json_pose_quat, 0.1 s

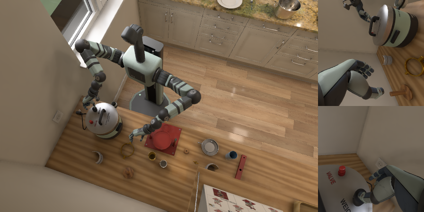R 503 -162 259, 33 27 -91, 63 -78 0, 26, tips 15 13 105, 12 66 105, 6 36 62, -8 34 55. L 543 250 286, 53 6 -84, -36 92 -17, 44, tips 13 -10 104, 18 -67 105, 3 -67 105, -10 -68 102. Base. Camera 709 510 1527, -33 -18 -93, -47 88 0
{"right": {"position": [0.503, -0.162, 0.259], "rotation": [0.073, -0.921, -0.325, -0.203], "gripper": 0.026, "thumb": [0.015, 0.013, 0.105], "index": [0.012, 0.066, 0.105], "middle": [0.006, 0.036, 0.062], "ring": [-0.008, 0.034, 0.055]}, "left": {"position": [0.543, 0.250, 0.286], "rotation": [0.278, -0.199, 0.939, -0.029], "gripper": 0.044, "thumb": [0.013, -0.010, 0.104], "index": [0.018, -0.067, 0.105], "middle": [0.003, -0.067, 0.105], "ring": [-0.010, -0.068, 0.102]}, "base": [0.000, 0.000, 0.000]}

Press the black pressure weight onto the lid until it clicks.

{"right": {"position": [0.503, -0.164, 0.239], "rotation": [0.058, -0.923, -0.327, -0.194], "gripper": 0.024, "thumb": [0.003, 0.014, 0.105], "middle": [0.006, 0.037, 0.061], "ring": [-0.008, 0.034, 0.056]}, "left": {"position": [0.545, 0.250, 0.285], "rotation": [0.277, -0.199, 0.940, -0.028], "thumb": [0.013, -0.011, 0.104]}}
